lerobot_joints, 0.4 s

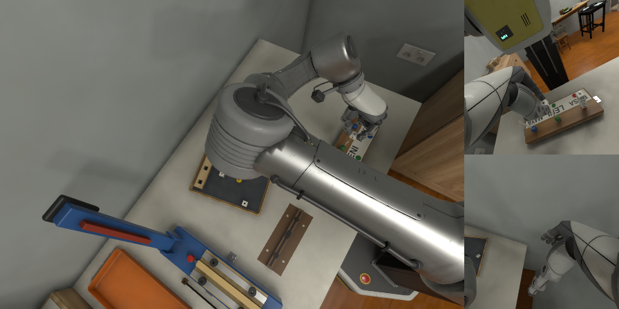R joints 108 49 -65 87 -100 92 -118, 624 -41 461, 0 0 -100, 100 0 0, 104, tips 9 -10 133, 25 112 135, 7 113 135, -11 113 131. L joints 95 44 -109 105 -38 69 74, 383 71 151, -14 10 -99, 94 33 -10, 4, tips 16 -36 134, 17 -63 136, 7 -48 70, -11 -46 61. Torso joints 708. Camera 331 442 778, 34 -12 -93, -63 -77 -13
{"right_j1.pos": 107.6, "right_j2.pos": 48.6, "right_j3.pos": -64.6, "right_j4.pos": 87.4, "right_j5.pos": -100.0, "right_j6.pos": 92.2, "right_j7.pos": -118.4, "right_grip.pos": 100, "right_thumb_x.pos": 8.8, "right_thumb_y.pos": -10.0, "right_thumb_z.pos": 133.1, "right_index_x.pos": 24.9, "right_index_y.pos": 112.3, "right_index_z.pos": 134.9, "right_middle_x.pos": 6.5, "right_middle_y.pos": 112.7, "right_middle_z.pos": 135.3, "right_ring_x.pos": -11.4, "right_ring_y.pos": 113.1, "right_ring_z.pos": 131.3, "left_j1.pos": 95.4, "left_j2.pos": 44.1, "left_j3.pos": -109.0, "left_j4.pos": 104.5, "left_j5.pos": -38.1, "left_j6.pos": 69.3, "left_j7.pos": 73.7, "left_grip.pos": 4, "left_thumb_x.pos": 16.1, "left_thumb_y.pos": -35.6, "left_thumb_z.pos": 134.4, "left_index_x.pos": 17.1, "left_index_y.pos": -63.0, "left_index_z.pos": 136.2, "left_middle_x.pos": 7.1, "left_middle_y.pos": -48.1, "left_middle_z.pos": 69.5, "left_ring_x.pos": -10.6, "left_ring_y.pos": -45.6, "left_ring_z.pos": 61.4, "t1.pos": 707.5}

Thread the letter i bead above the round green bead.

{"right_j1.pos": 107.6, "right_j2.pos": 48.6, "right_j3.pos": -64.6, "right_j4.pos": 87.4, "right_j5.pos": -100.0, "right_j6.pos": 92.2, "right_j7.pos": -118.4, "right_grip.pos": 100, "right_thumb_x.pos": 8.8, "right_thumb_y.pos": -9.9, "right_thumb_z.pos": 133.1, "right_index_x.pos": 24.9, "right_index_y.pos": 112.2, "right_index_z.pos": 134.9, "right_middle_x.pos": 6.5, "right_middle_y.pos": 112.7, "right_middle_z.pos": 135.4, "right_ring_x.pos": -11.4, "right_ring_y.pos": 113.1, "right_ring_z.pos": 131.4, "left_j1.pos": 95.3, "left_j2.pos": 44.2, "left_j3.pos": -109.0, "left_j4.pos": 104.6, "left_j5.pos": -38.1, "left_j6.pos": 69.3, "left_j7.pos": 73.6, "left_grip.pos": 0, "left_thumb_x.pos": 16.0, "left_thumb_y.pos": -45.5, "left_thumb_z.pos": 131.8, "left_index_x.pos": 18.2, "left_index_y.pos": -53.9, "left_index_z.pos": 133.1, "left_middle_x.pos": 7.0, "left_middle_y.pos": -47.5, "left_middle_z.pos": 70.1, "left_ring_x.pos": -10.5, "left_ring_y.pos": -45.2, "left_ring_z.pos": 62.0, "t1.pos": 707.5}
